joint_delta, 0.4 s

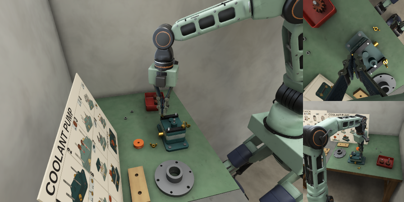R joints -8 24 -30 90 12 69 96, 517 -124 110, 0 0 -100, -87 50 0, 2. Torso joints 243. Base. Camera 687 426 522, -19 -82 -54, -97 23 -2

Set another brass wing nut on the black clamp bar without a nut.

R500501500496500504501515 B500500500
